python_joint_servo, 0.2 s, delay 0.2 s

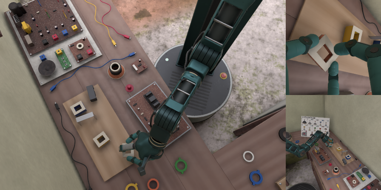R joints 14 22 82 5 -65 100, 599 -205 74, 26 -65 -71, -67 -65 35, 36, tips 0 -34 152, 9 5 145, -30 17 152. Torso joints 639. Base. Camera 652 -122 933, -30 -10 -95, -31 95 0
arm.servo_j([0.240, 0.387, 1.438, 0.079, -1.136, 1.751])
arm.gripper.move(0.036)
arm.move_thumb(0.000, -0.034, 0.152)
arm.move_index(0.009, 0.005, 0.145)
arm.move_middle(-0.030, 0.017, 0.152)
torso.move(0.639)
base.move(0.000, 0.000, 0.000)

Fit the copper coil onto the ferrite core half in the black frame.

arm.servo_j([0.169, 0.304, 1.640, -0.179, -1.270, 2.122])
arm.gripper.move(0.024)
arm.move_thumb(0.000, -0.020, 0.148)
arm.move_index(0.014, 0.008, 0.147)
arm.move_middle(-0.012, 0.007, 0.146)
